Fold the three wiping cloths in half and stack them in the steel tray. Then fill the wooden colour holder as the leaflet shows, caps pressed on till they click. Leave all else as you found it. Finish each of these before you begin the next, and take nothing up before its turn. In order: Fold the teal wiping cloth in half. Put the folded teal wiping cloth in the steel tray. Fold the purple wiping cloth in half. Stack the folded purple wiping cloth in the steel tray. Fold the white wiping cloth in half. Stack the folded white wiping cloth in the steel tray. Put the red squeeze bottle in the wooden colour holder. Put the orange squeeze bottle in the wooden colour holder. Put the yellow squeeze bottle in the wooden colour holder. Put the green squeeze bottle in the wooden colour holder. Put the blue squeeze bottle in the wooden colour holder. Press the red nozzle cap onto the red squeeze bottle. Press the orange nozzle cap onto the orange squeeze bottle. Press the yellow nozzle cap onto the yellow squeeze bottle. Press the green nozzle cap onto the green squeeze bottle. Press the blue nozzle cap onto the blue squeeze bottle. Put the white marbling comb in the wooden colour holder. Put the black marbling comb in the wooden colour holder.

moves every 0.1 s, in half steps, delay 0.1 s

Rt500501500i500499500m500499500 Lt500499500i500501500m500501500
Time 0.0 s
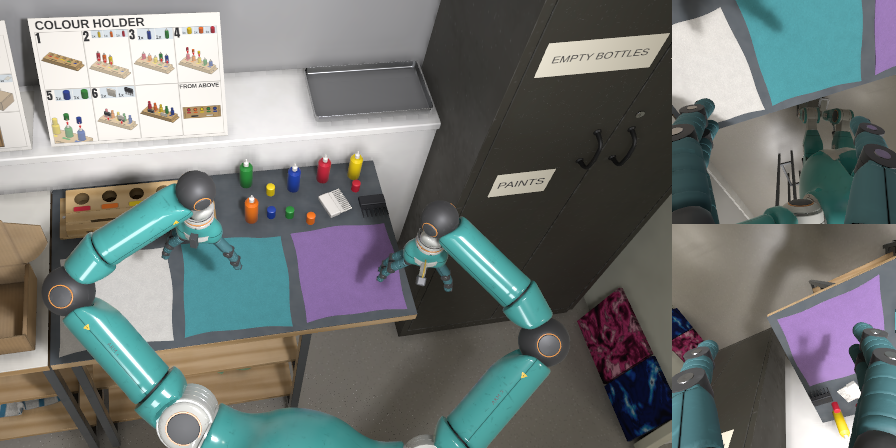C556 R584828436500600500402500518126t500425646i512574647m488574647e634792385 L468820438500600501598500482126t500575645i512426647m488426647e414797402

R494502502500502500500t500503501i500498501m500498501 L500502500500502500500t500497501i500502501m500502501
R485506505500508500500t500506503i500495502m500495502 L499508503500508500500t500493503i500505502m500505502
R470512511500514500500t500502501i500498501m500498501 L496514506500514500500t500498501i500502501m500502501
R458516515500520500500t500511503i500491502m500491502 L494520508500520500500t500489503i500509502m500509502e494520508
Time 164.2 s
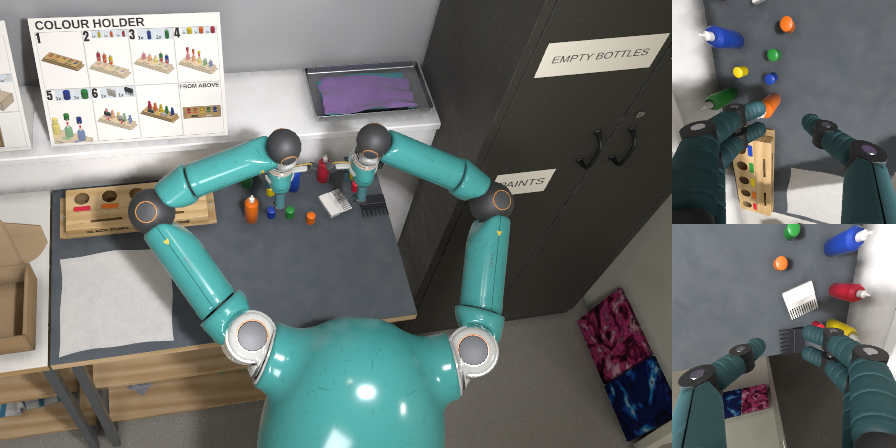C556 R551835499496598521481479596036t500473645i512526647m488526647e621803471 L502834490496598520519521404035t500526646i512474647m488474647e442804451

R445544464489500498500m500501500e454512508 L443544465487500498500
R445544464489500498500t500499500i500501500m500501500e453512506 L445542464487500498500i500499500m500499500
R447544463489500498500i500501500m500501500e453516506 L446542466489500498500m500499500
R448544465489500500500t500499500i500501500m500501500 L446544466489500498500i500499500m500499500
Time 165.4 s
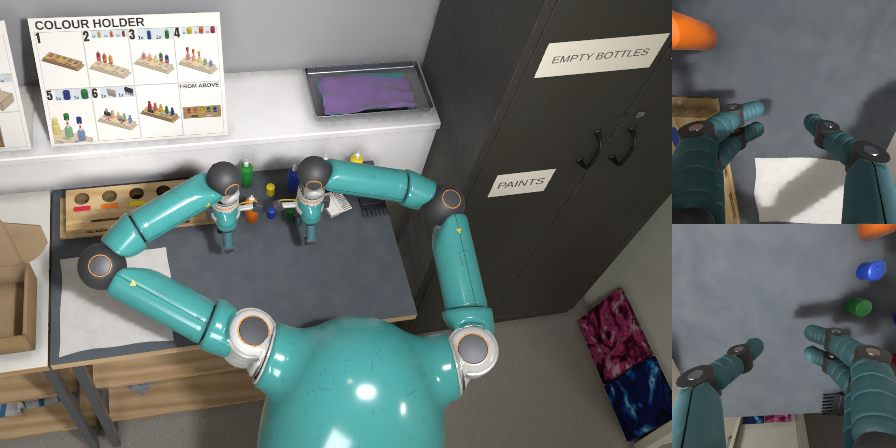C556 R525855482500600503481497598039t500471646i512528647m488528647e598811474 L477855472499600502519502402039t500528646i512473647m488473647e422813425

hold
B499502500
B498505500
B496509500
B494513500
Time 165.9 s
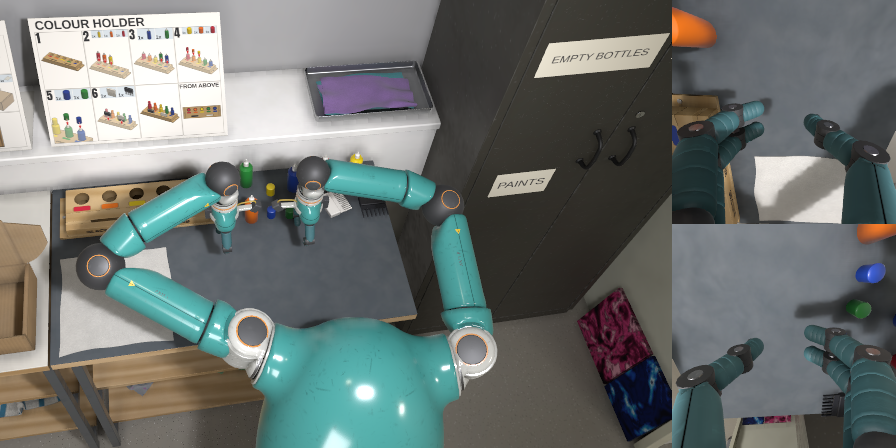C556 R524855481499600503481497598039t500471646i512528647m488528647e597811473 L476855471499600502519502402039t500528646i512473647m488473647e421813425

B493517500
B492520500
B490523500
B489525500
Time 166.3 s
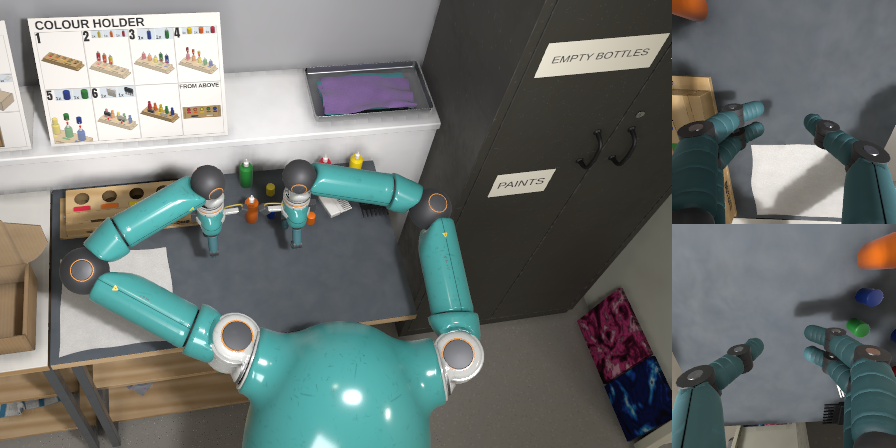C556 R516855478499600503481497598039t500471646i512528647m488528647e590811470 L468855468499600502519502402039t500528646i512473647m488473647e414813422

B487528501
B486531501
B486533500
B485535500
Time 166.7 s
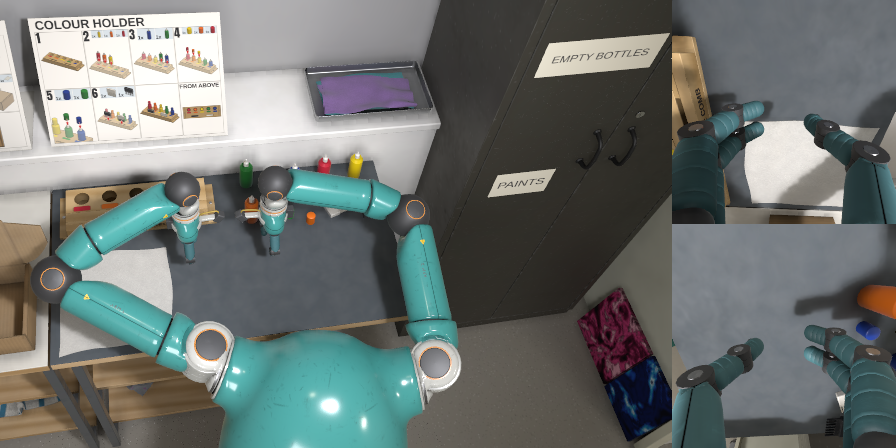C556 R503855473499600503480497598039t500471646i512528647m488528647e578811465 L454855463499600502520503402039t500528646i512473647m488473647e401813416

B484536500
L500500500 B484537500
B484537500
B484538501
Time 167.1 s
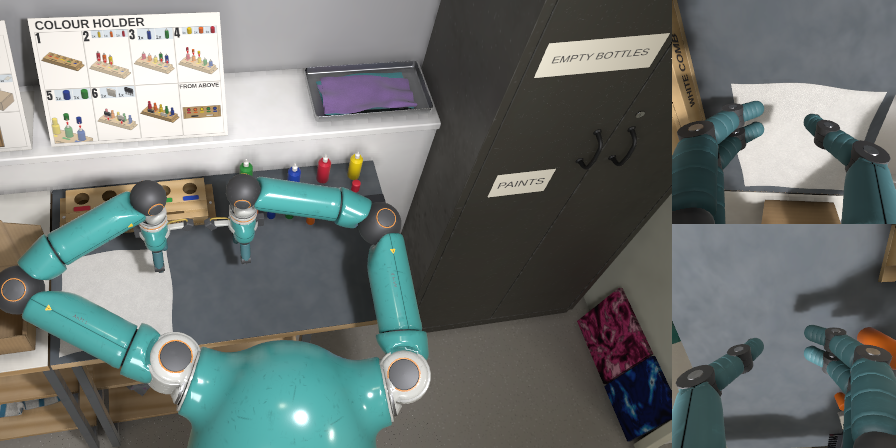C556 R487855466500600503480497598039t500471646i512528647m488528647e562811459 L438855456499600502520503402039t500528646i512473647m488473647e385813410

B483538501
B483538500
B484537500
B485535500
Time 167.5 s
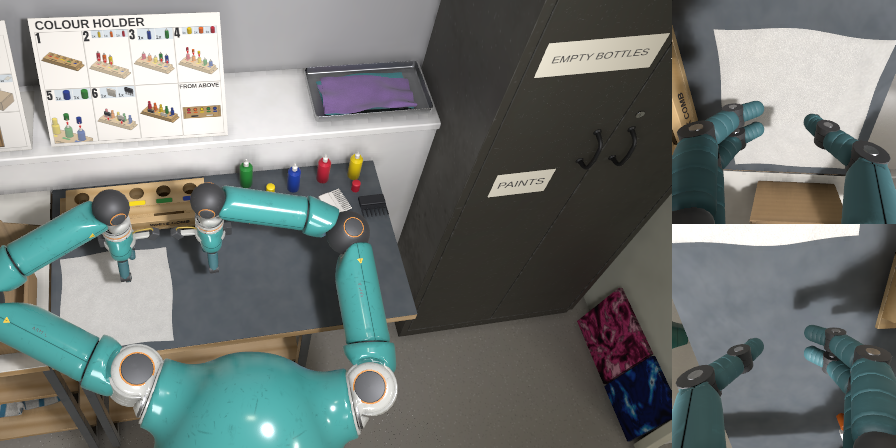C556 R470855459500600503480497598039t500471646i512528647m488528647e545811452 L421855449499600502520503402039t500528646i512473647m488473647e368813403

B486533500
B486532500
B487530500
B488528501
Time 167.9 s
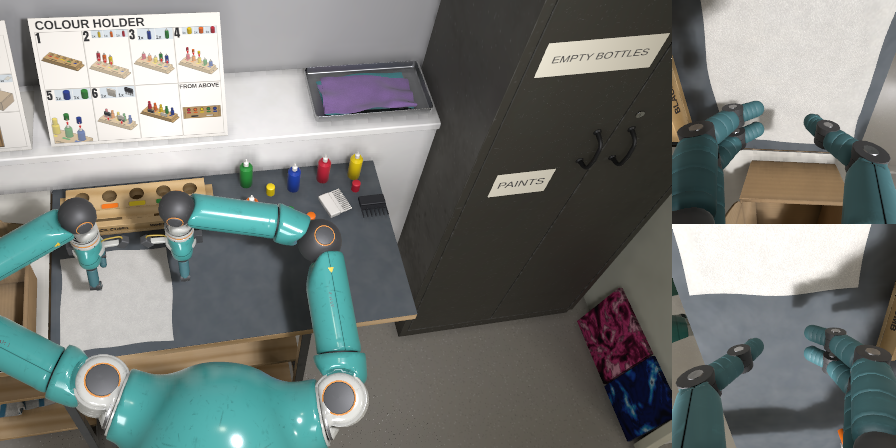C556 R455855453500600503480497598039t500471646i512528647m488528647e529811446 L406855443499600502520503402039t500528646i512473647m488473647e353813397

B489525501
B490522500
B492518500
B494515500
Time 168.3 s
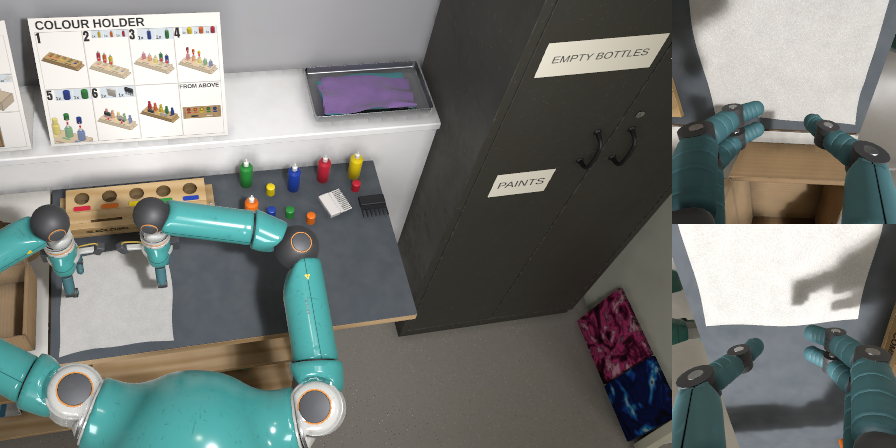C556 R444855448500600503480497598039t500471646i512528647m488528647e518811441 L395855438499600502520503402039t500528646i512473647m488473647e342813392

B495511500
B496508500
hold
hold
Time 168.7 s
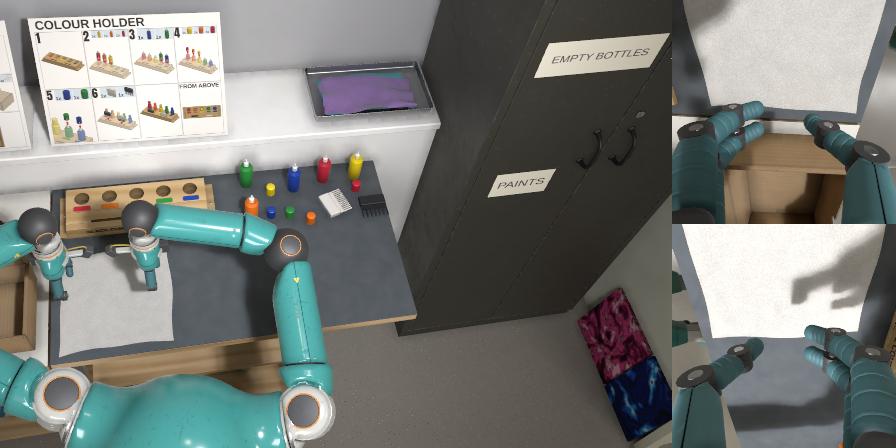C556 R439855446500600503480497598039t500471646i512528647m488528647e513811439 L391855436499600502520503402039t500528646i512473647m488473647e337813389

hold
hold
hold
R500504500 L500504500
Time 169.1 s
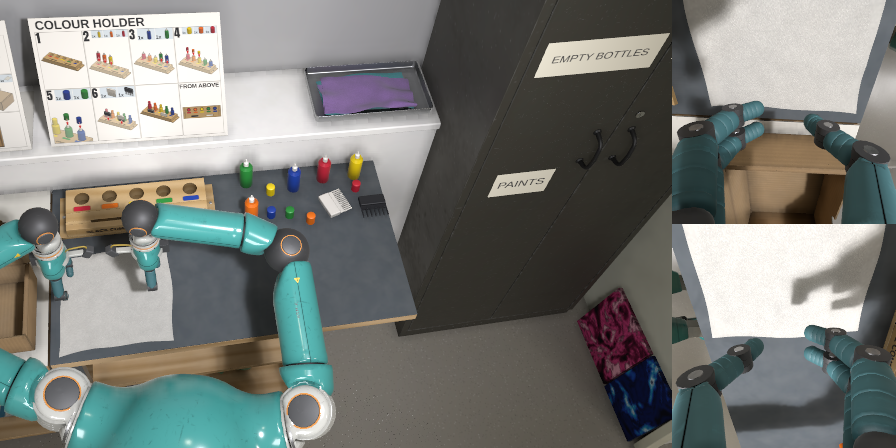C556 R440855447500600503480497598039t500471646i512528647m488528647e513811439 L391855436499600502520503402039t500528646i512473647m488473647e336813389

R503508501 L500510500
R503514501 L500516500
R503520501 L498520501
R503524503 L498524501
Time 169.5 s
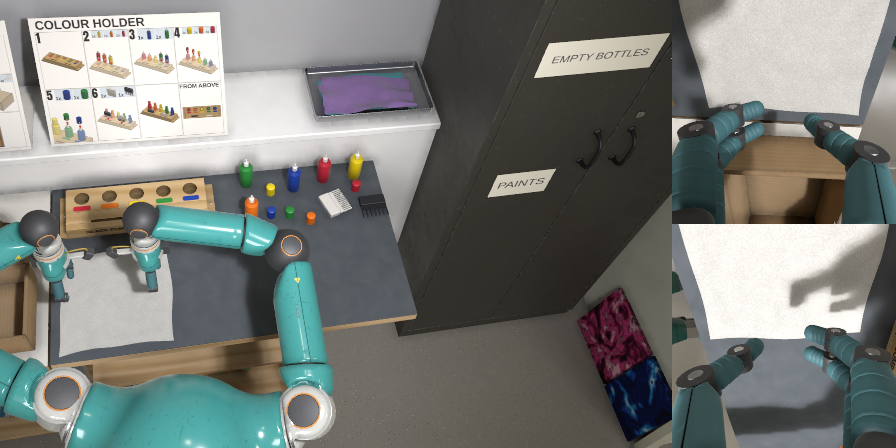C556 R440858447499600503480497598039t500471646i512528647m488528647e513812439 L391857436499600502520503402039t500528646i512473647m488473647e336814389

R503524503t500501500i500499500m500499500 L499526503m500501500
R505526502 L499526503
R505528502 L498528501502500499500t500499500i500501500
R503526503 L498528501
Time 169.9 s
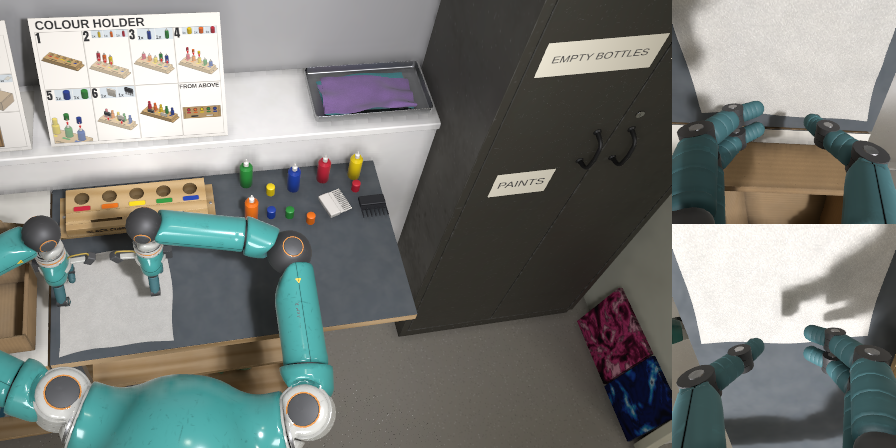C556 R441863447500600503480497598038t500472645i512527647m488527647e514815440 L391863437499600502520503402038t500528646i512473647m488473647e336815388

R503526503 L500528500
R503526503500502500500 L501528502
R505526502t500501500i500499500m500499500 L499528503
R504526501 L498526501
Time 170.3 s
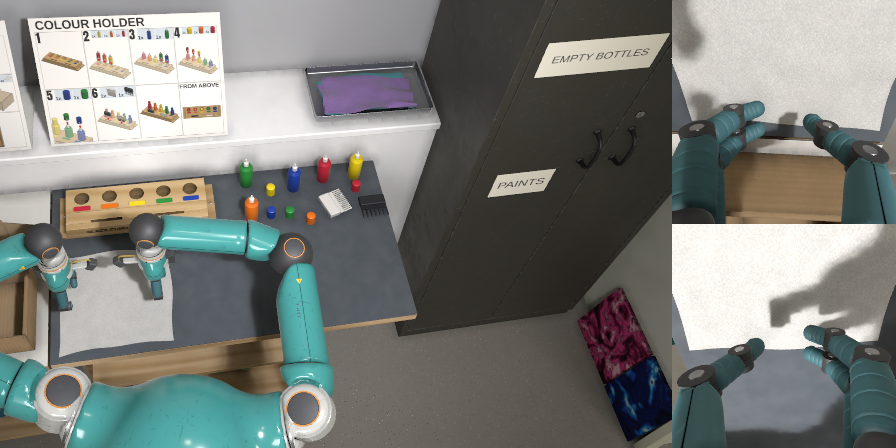C556 R441869448500600503481497598038t500472645i512527647m488527647e515819441 L391869437499600503520503402037t500527646i512474647m488473647e335816387

R503526501 L498526501
R501524502 L500524500
R500522500 L500520500
R500516500 L500514500
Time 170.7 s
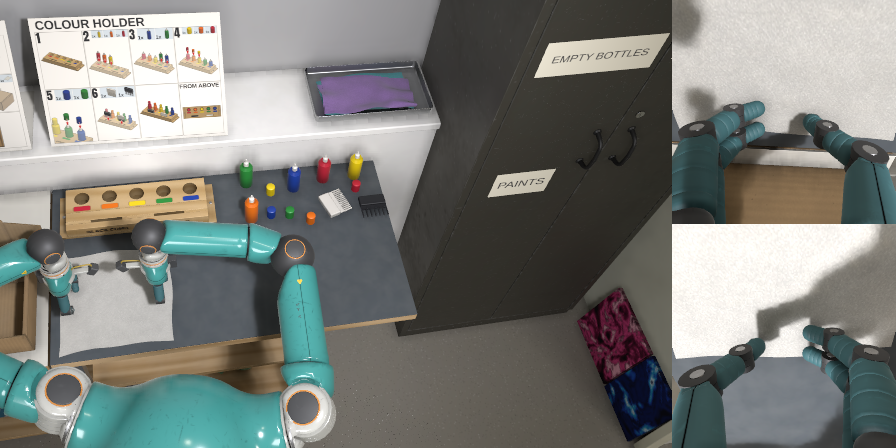C556 R442875448500600503481497598036t500473645i512526647m488526647e516822442 L390875437499600503520503402037t500527646i512474647m488473647e335816387

R500510500 L500510500
hold
R500502500 Lm500501500
Lt500500499
hold
Rt500504500i500496500m500496500 Lt500495500i500505500m500505500
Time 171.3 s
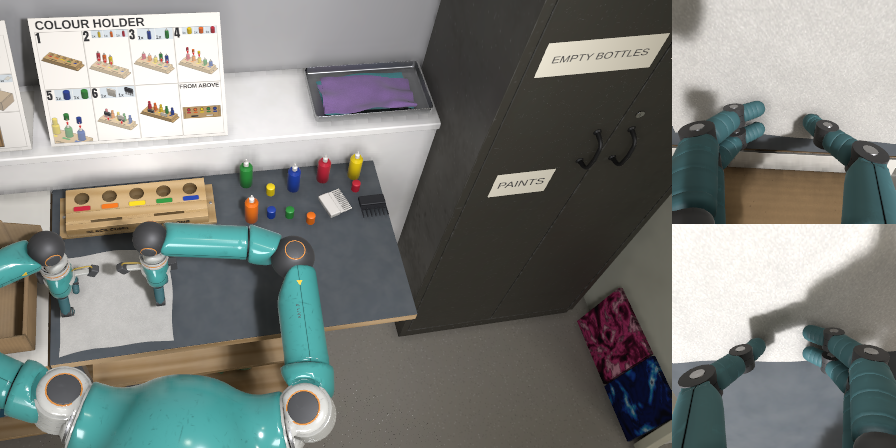C556 R442876448500600503481497598036t500473645i512526647m488526647e516823442 L390876437499600503520503402037t500528645i512474647m488474647e335817387

R501502502t500505500i500495500m500495500 L501506502t500496500i500505500
R499502504i500495500 L499506504t500496500i500506500m500505500
R500502506t500505500i500495500m500495500 L499506504t500495500i500506500m500506500
R500502506t500505500i500495500m500495500 L499506504i500506500
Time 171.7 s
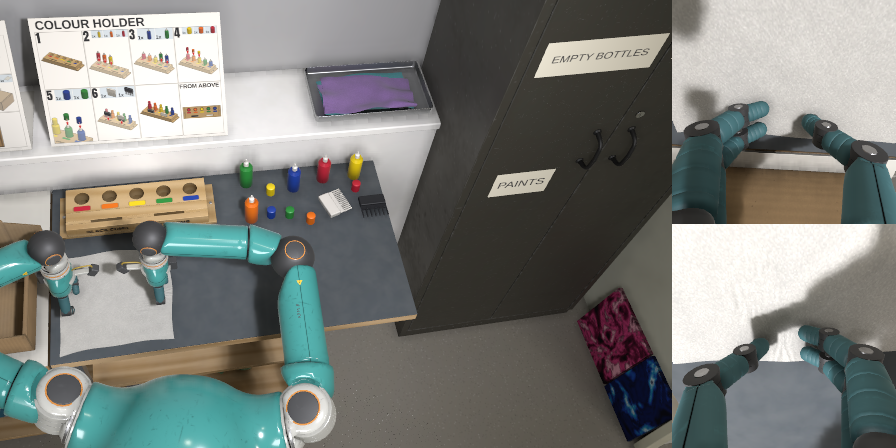C556 R442876449500600503481497598028t500477646i512521647m488523647e516823442 L390876438499600504520504402032t500526646i512478647m488476647e335817388

R500502506t500505500i500495500m500495500 L499506504t500494500i500506500m500506500
R498502505t500505500i500495500m500494500 L500506506t500494500i500506500m500506500
R498504505t500505500i500495500m500494500 L500508506t500493499i500506499m500506499
R499504504t500505500i500495500m500494500 L500508506t500493499i500506499m500507499
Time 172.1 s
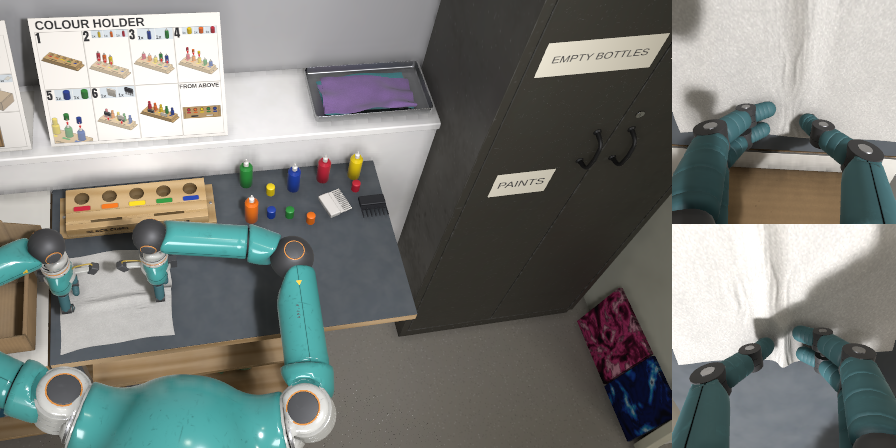C556 R442876450500600503481497598018t500482646i512516647m488519647e516823442 L390876439499600503520503402025t500524646i512485647m488479647e335817388

R499504504500500500500t500506500i500495500m500494500 L498508507i500506500
R499504504t500506500i500495500m500494500 L499508509t500493499i500505500m500506500
R499504504t500506500i500495500m500493500 L497506510t500493499i500505500m500505500
R499504504t500506500i500494500m500493499 L497508510i500505500m500505500
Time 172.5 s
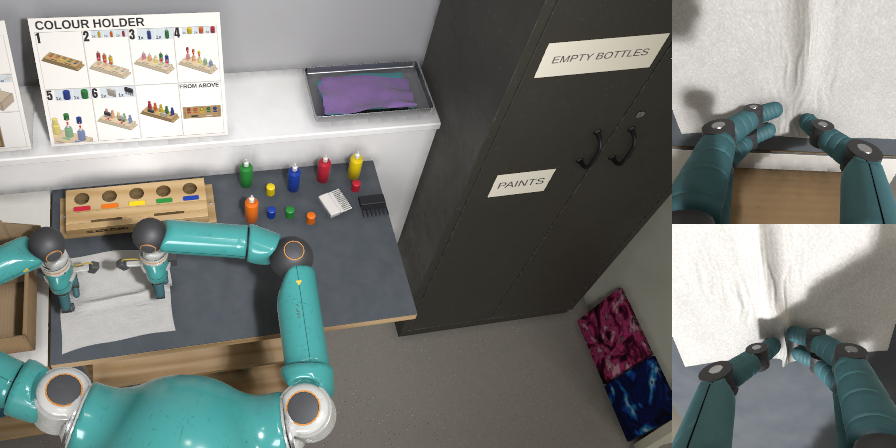C556 R442876451500600504481496598006t500489646i512510647m488515647e516823442 L390876439499600502520502402017t500523646i512491647m488485647e335817389

R499504504t500506500i500494500m500493499e502496499 L499506509t500493499i500505500m500505500
R499504504t500506499i500494499m500498499e497494499 L499508509i500505500m500505500
Rt500502499i500493499 Lt500493499i500506500m500505500
Rt500506497i500495498m500496498 Lt500493499m500506500
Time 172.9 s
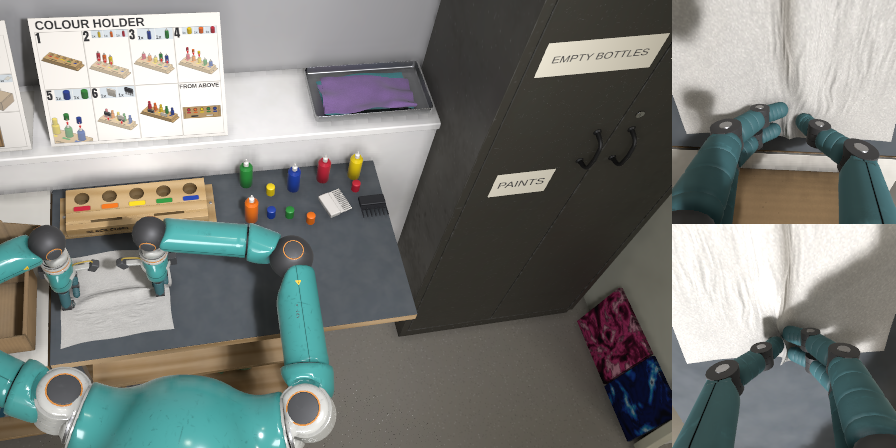C556 R442876451500600503481497598000t500492647i512507648m488511647e515823442 L390876440499600503520503402009t500520646i512496647m488490647e336817390

Rt500509496i500493497m500492498 Lt500493499m500506500
Rt500512495i500492496m500491497 Lt500492499m500506499
L498508501t500492499i500502499m500502499
Lt500492499
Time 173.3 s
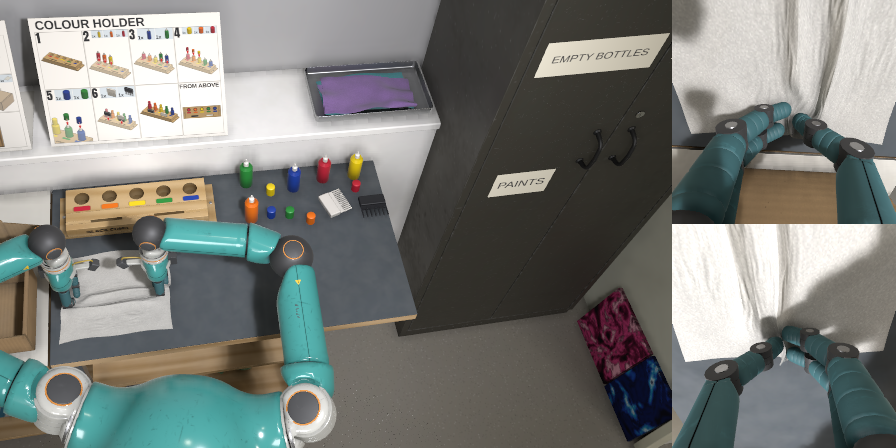C556 R442876451500600503481497598000t500491647i512506648m488509647e515822442 L390875441499600503520503402003t500516647i512499647m488494647e336817390

Lt500492499
R499504503 Lt500492499
Lt500492499
Lt500491498
Rt500511495 Lt500490498
R500502500i500492497m500494498 L497506503
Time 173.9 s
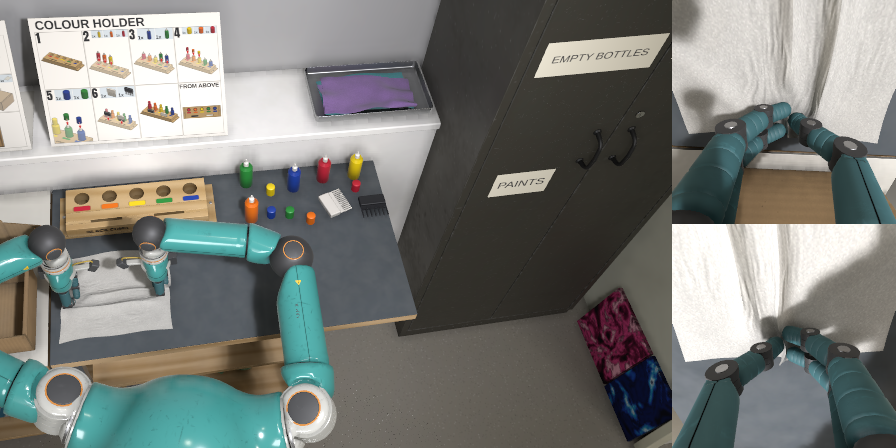C556 R442876451500600503481497598000t500492647i512506648m488509647e515823442 L390875440499600503520503402000t500512647i512498647m488494646e336817390

R499500498t500510496i500493497 L498502501t500494497i500503498m500501499
L497502499t500491496i500506497m500505498
Lt500490495i500508497m500506498
Rt500509496 Li500507497
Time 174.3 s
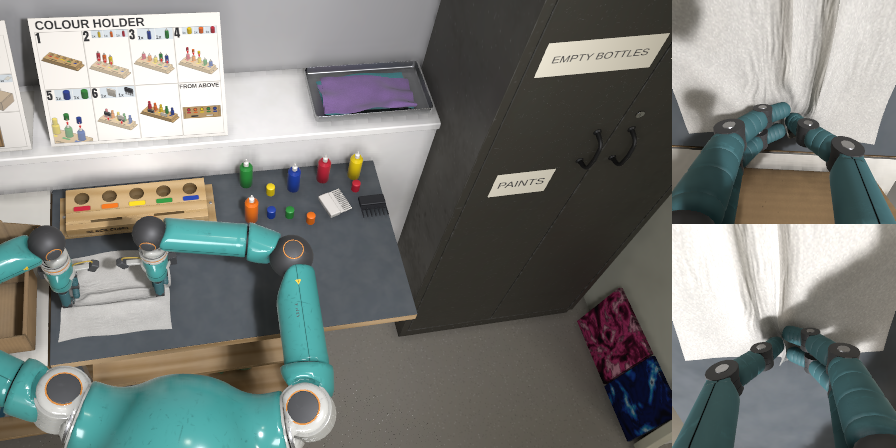C556 R442876451500600503481497598000t500492647i512507648m488510647e515822442 L390875440499600503520503402000t500510647i512498647m488495646e335817389

R500500500m500495498 Lt500491496
hold
Ri500493497 Li500505498
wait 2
R500498500 L498498501t500492497m500504499
R500496500 L498496501
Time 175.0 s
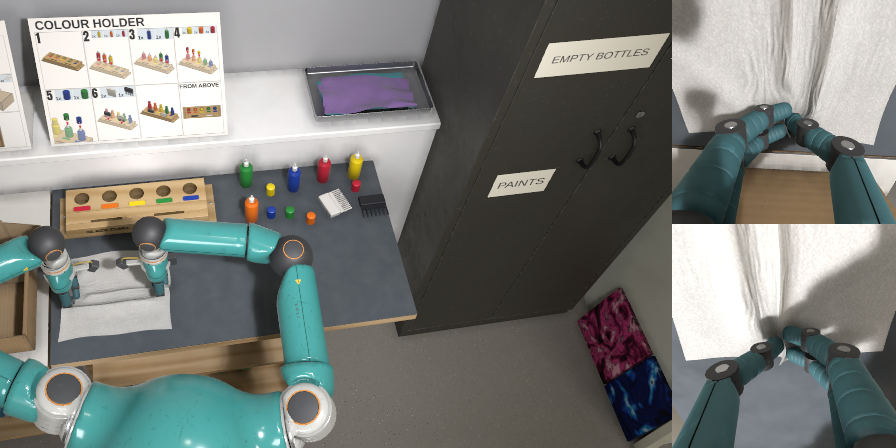C556 R442876451500600503481497598000t500492647i512507648m488510647e515822442 L390875440499600503520503402000t500509646i512499647m488496646e335816389

R500492500 L500494500
R501490502 L500492500m500504498
R501490502 L500490500
R500488500 L500488500
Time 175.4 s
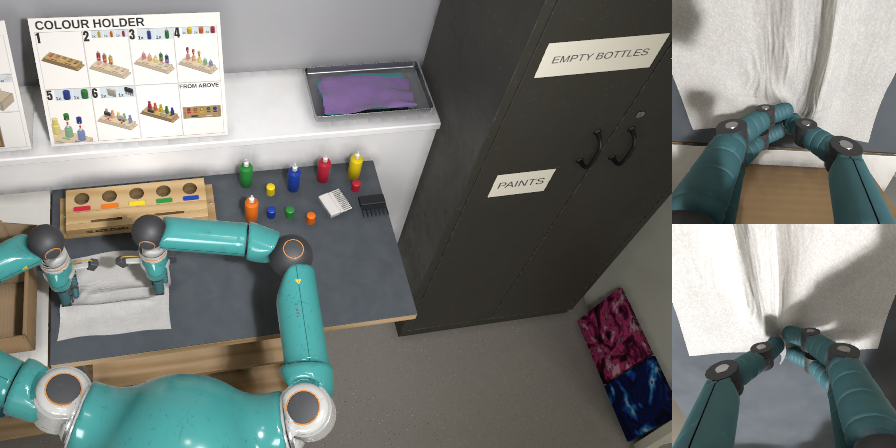C556 R442874451500600503481497598000t500492647i512507648m488510647e515822442 L390874440499600503520503402000t500507646i512501646m488495647e335816389

R500488500 L500486500
R500488500 L500486500
R500486500 L500488500
R499486498 L500488500
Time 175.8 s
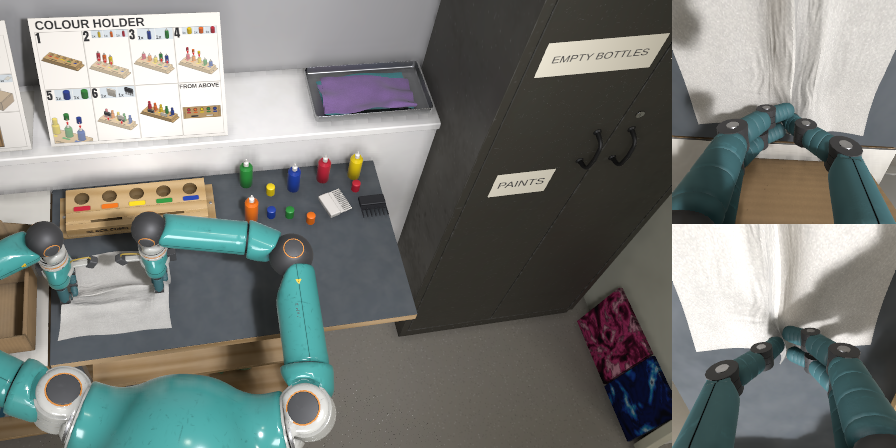C556 R442872451500600503481497598000t500492647i512507648m488510647e515820441 L390871440499600503520503402000t500507646i512501646m488495647e335816389

R499488498 L500488500
R500490500 L500490500500502500500
R501492502 L500492500
hold
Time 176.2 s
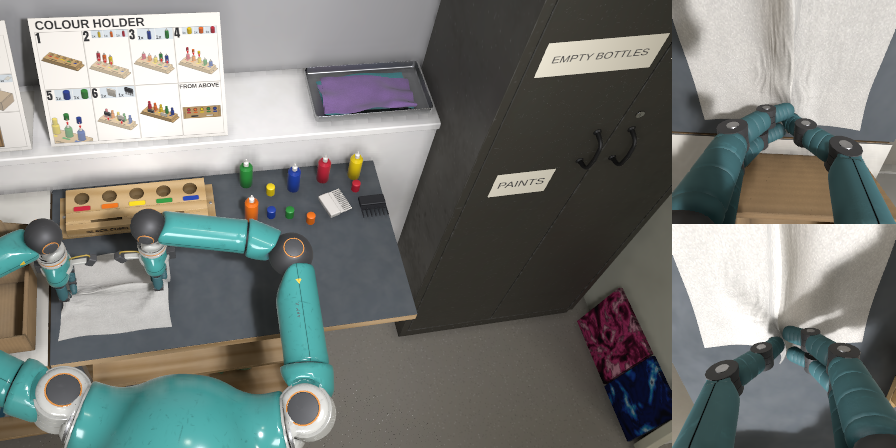C556 R442869451500600503481497598000t500492647i512507648m488510647e515819441 L390868440499600503519503402000t500507646i512502646m488495647e336816389

R500498500 L500498500
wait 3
Lt500496498i500500499m500502499
Lt500505499i500489501m500493500
Lt500515500i500479501m500484500
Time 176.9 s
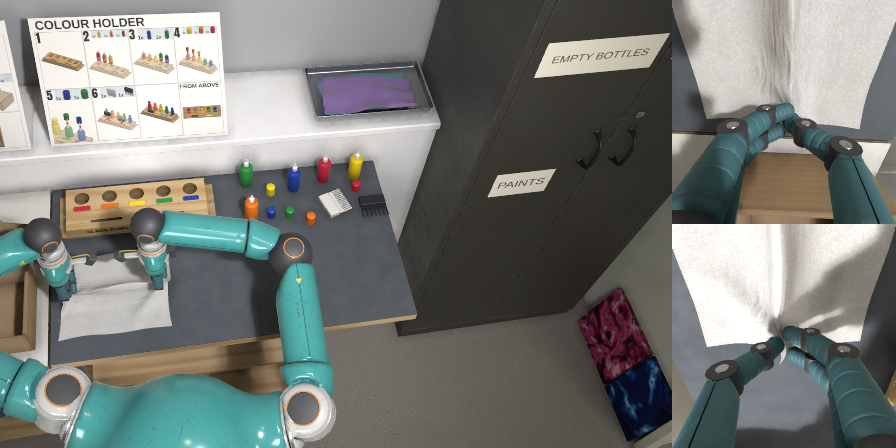C556 R442868451500600503481497598000t500492647i512507648m488510647e515819441 L390868440499600503519503402000t500507646i512501646m488495647e336815389

Lt500519500i500482500m500481500
Li500482500
Lt500507500
hold
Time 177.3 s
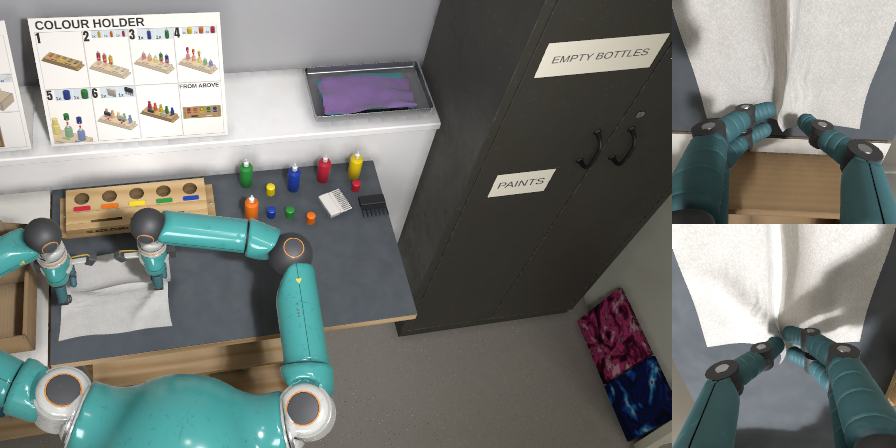C556 R442868451500600503481497598000t500492647i512507648m488510647e515819441 L390868440499600503519503402027t500524646i512482646m488478646e336815389

hold
hold
hold
L500502500
L502504499
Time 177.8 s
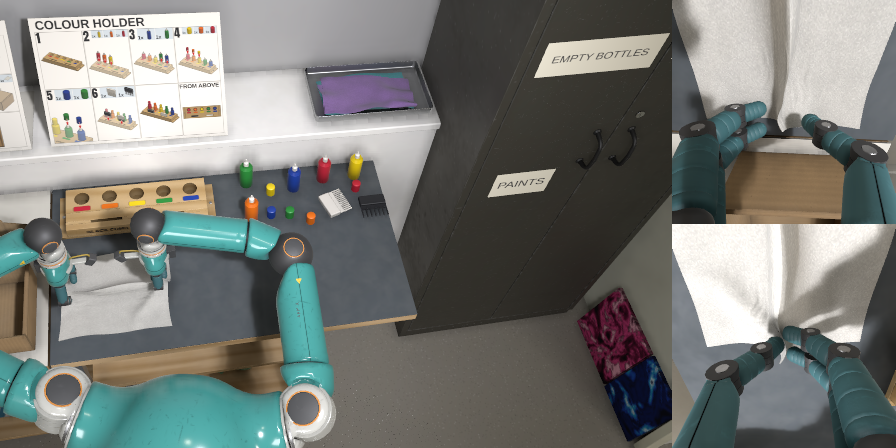C556 R442868451500600503481497598000t500492647i512507648m488510647e515819441 L390868440499600503519503402034t500526646i512475646m488475646e336815389

L504506499
L504506499
L504508499
L504508499
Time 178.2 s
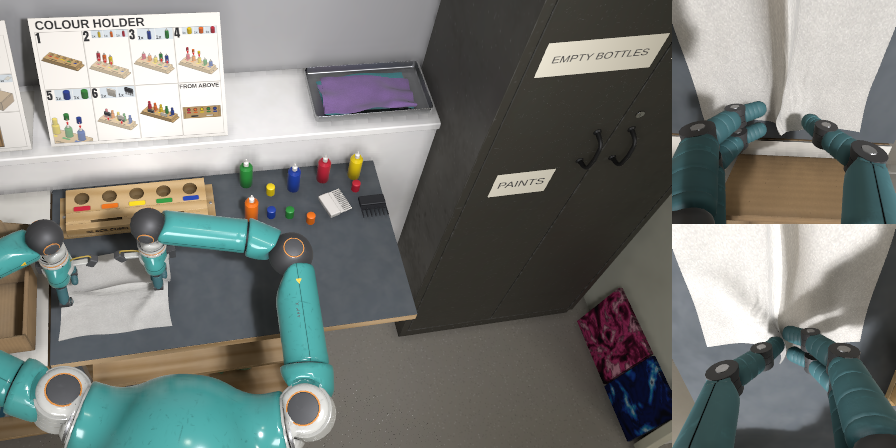C556 R442868451500600503481497598000t500492647i512507648m488510647e515819441 L390869440499600503519504402034t500526646i512475646m488475646e336816389

L502506499
L502506499498500501500
hold
hold
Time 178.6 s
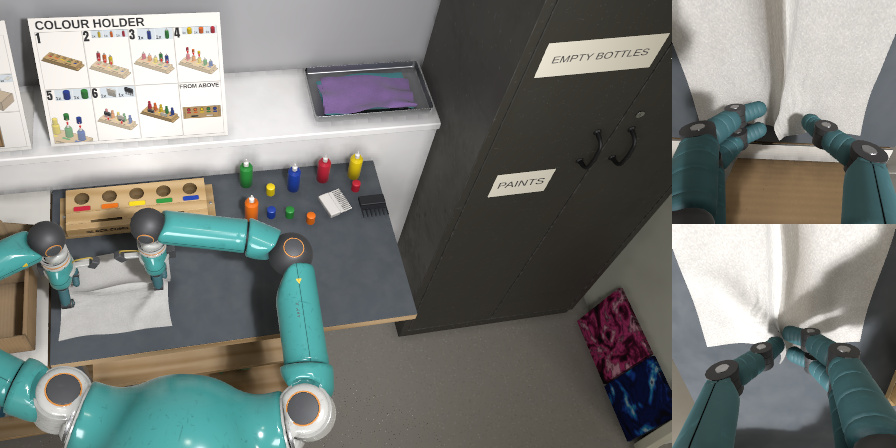C556 R442868451500600503481497598000t500492647i512507648m488510647e515819441 L391871440499600503519503402034t500526646i512475646m488475646e336816390

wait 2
L500504500
L500506500
L498508501
L499510503
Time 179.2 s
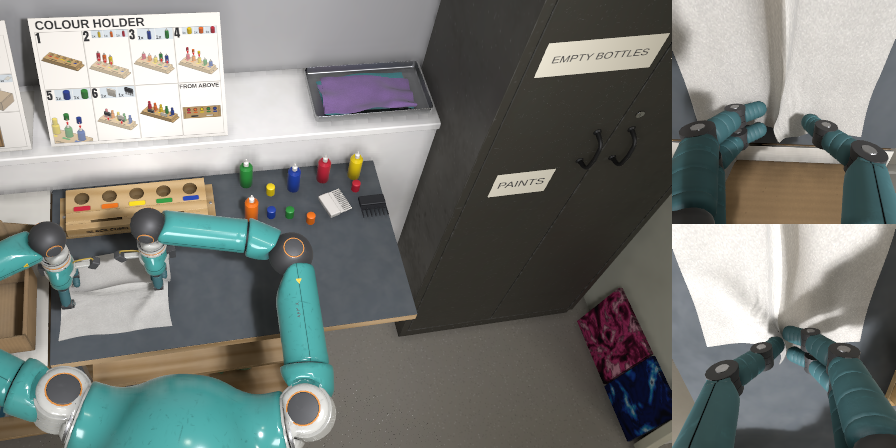C556 R442868451500600503481497598000t500492647i512507648m488510647e515819441 L391871440499600503519503402034t500526646i512475646m488475646e336816390

L499512503
L501510502
L501508502
L501508502
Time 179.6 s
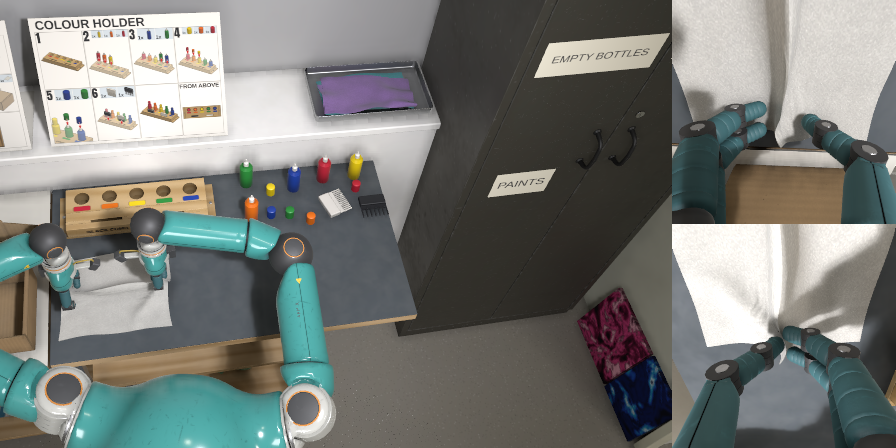C556 R442869451500600503481497598000t500492647i512507648m488510647e515819441 L391874440499600503519503402034t500526646i512475646m488475646e336816390

hold
L500502500
hold
hold
Lt500495500i500504500m500504500
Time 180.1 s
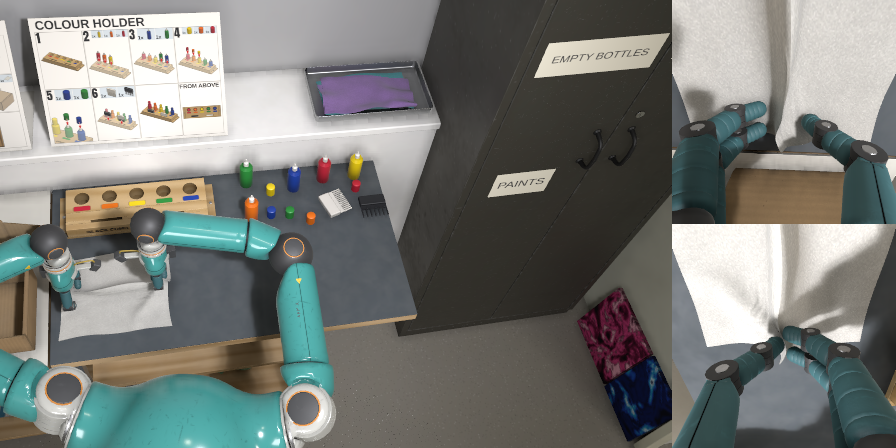C556 R442868451500600503481497598000t500492647i512507648m488510647e515819441 L391875440499600503519503402034t500526646i512475646m488475646e336817391

Lm500505500
Lt500495500i500504500
Lt500495500i500504500m500505500
Lt500495500i500504500m500505500
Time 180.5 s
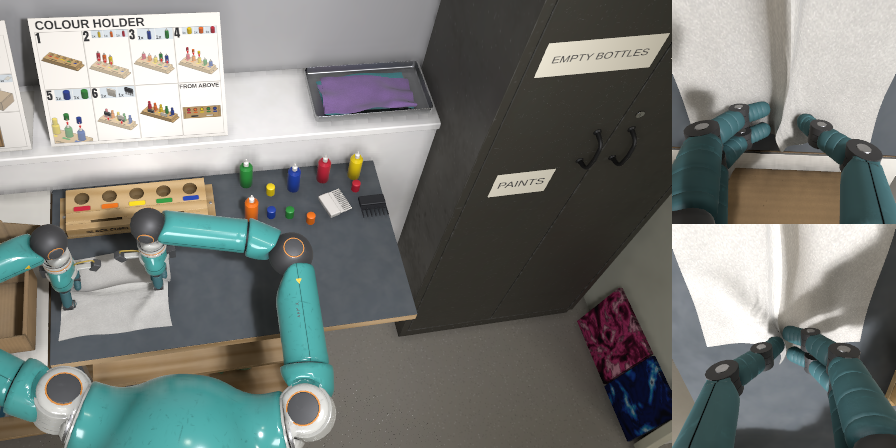C556 R442868451500600503481497598000t500492647i512507648m488510647e515819441 L391875440499600503519503402024t500521646i512479646m488479646e336817391

Lt500495500i500504500m500505500
Lt500495500i500504500m500505500
Lt500495500i500504500m500505500
Lt500495500i500504500m500505500
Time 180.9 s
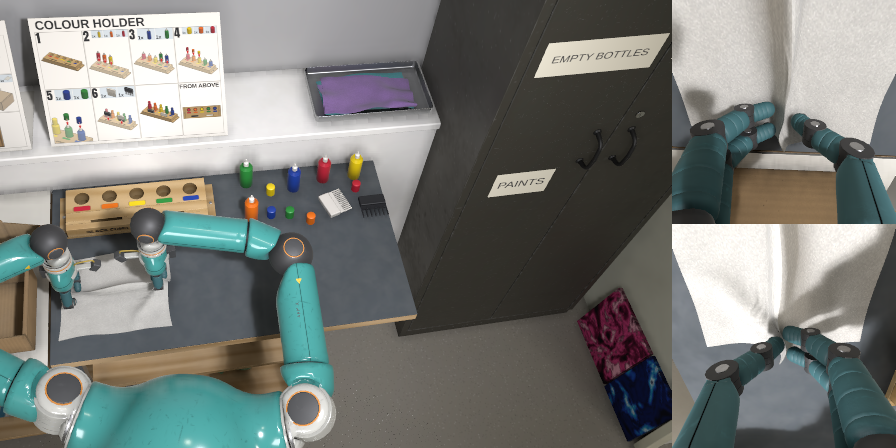C556 R442868451500600503481497598000t500492647i512507648m488510647e515819441 L391875440499600503519503402013t500515646i512484646m488485647e336817390

Lt500495500i500504500m500505500
Lt500495500i500504500m500505500
Lt500495500i500505500m500505500
Lt500494500i500505500m500505500
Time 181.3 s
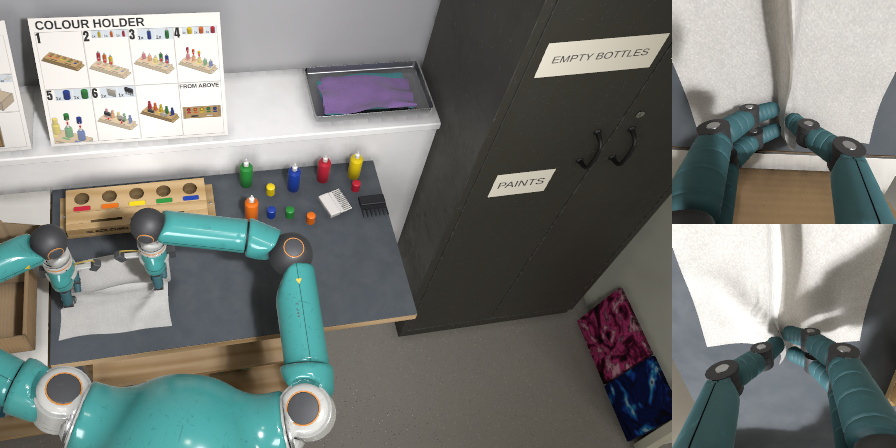C556 R442868451500600503481497598000t500492647i512507648m488510647e515819441 L391875440499600503519503402003t500509646i512488646m488491647e336817390

Lt500494500i500505500m500505500
Lt500493499i500506499m500506499
Lt500498498i500507499m500508498
Lt500498498i500508499m500504498
Lt500493497i500504498m500505498
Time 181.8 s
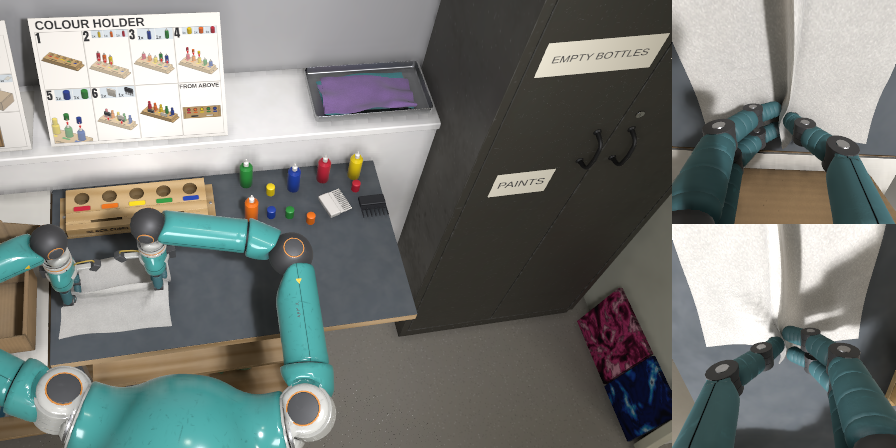C556 R442868451500600503481497598000t500492647i512507648m488510647e515819441 L391875440499600503519503402000t500508647i512490648m488492648e336817390

Lt500488496i500505497m500507497
Li500505497
hold
hold
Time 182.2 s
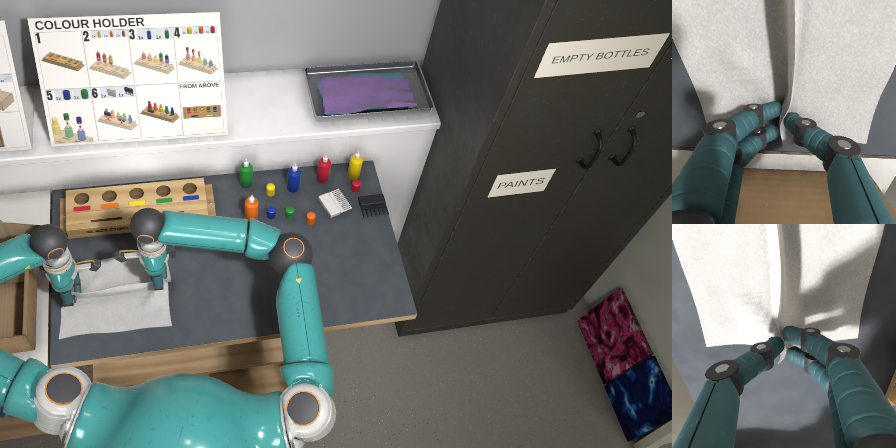C556 R442868451500600503481497598000t500492647i512507648m488510647e515819441 L391875440499600503519503402000t500508647i512490648m488492648e336817390

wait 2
L500498500
L500494500
L500492500
L498490501
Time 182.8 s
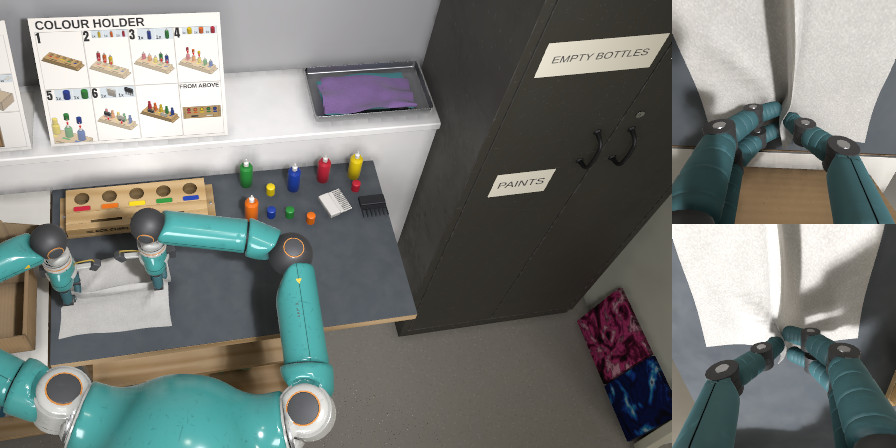C556 R442868451500600503481497598000t500492647i512507648m488510647e515819441 L391874440499600503519503402000t500507647i512490648m488492648e336817391

L498486501
L500484500
L500486500
L500486500
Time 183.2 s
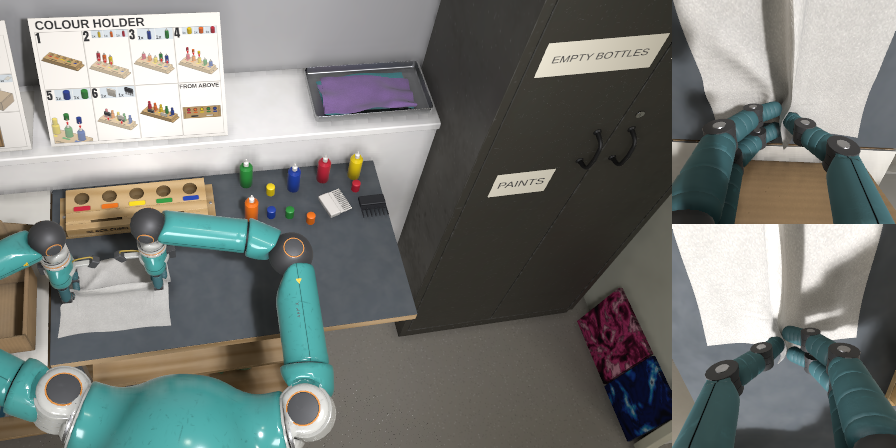C556 R442868451500600503481497598000t500492647i512507648m488510647e515819441 L391871440499600503519503402000t500507647i512490648m488492648e336816390

L500486500
L500488500
L500490500
L500494500
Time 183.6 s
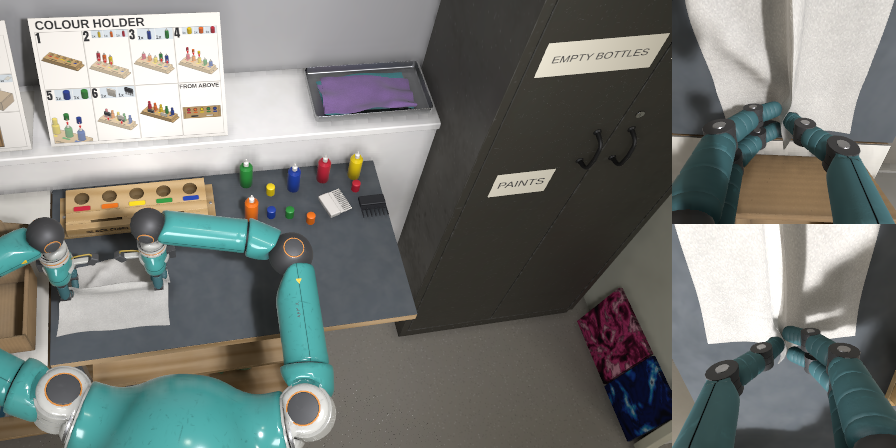C556 R442868451500600503481497598000t500492647i512507648m488510647e515819441 L391868440499600503519503402000t500507647i512490648m488492648e336816390

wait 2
Rt500508496i500494497
Rt500502498i500499498m500500499
Rt500491499i500510499m500509500
Rt500483500i500517500m500515500
Rt500483500i500517500
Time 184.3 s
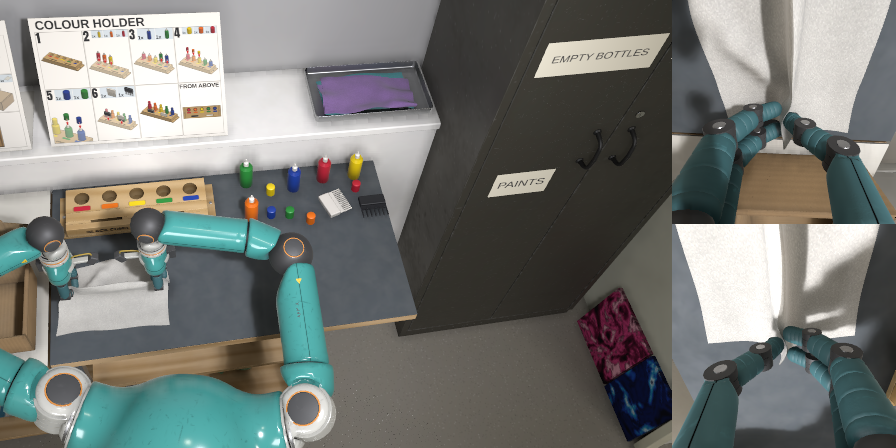C556 R442868451500600503481497598002t500491646i512508646m488511646e515819441 L391868440499600503519503402000t500507647i512490648m488492648e336816390

hold
hold
hold
hold
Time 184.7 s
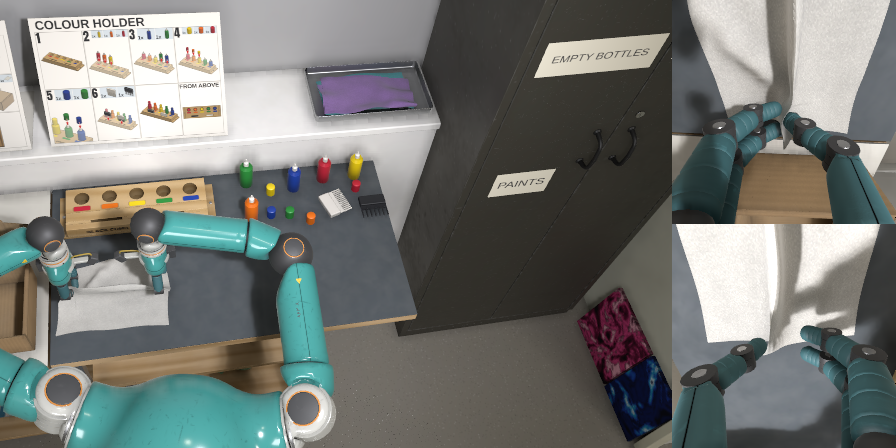C556 R442868451500600503481497598034t500474646i512524646m488524647e515819441 L391868440499600503519503402000t500507647i512490648m488492648e336816390

hold
R500502500
R500504500
R497506499
R497508499
R497508499
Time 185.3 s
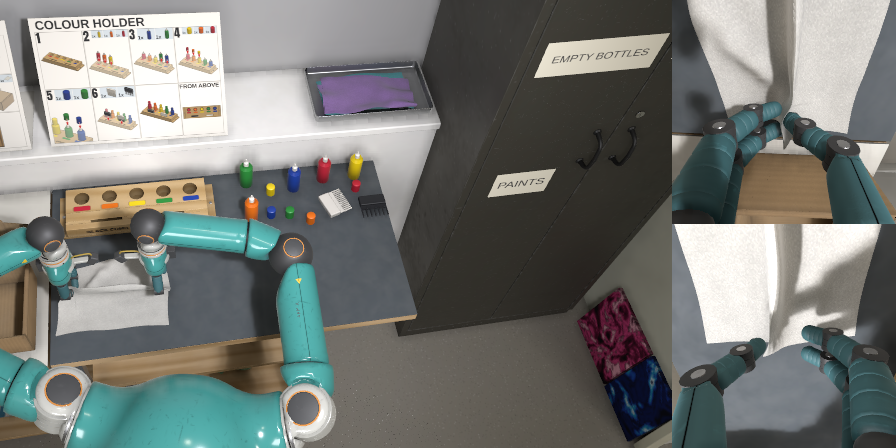C556 R441869451500600503481497598034t500474646i512525646m488525647e515819441 L391868440499600503519503402000t500507647i512490648m488492648e336816390

R499508498
R499506498
R499504498498500501500
hold
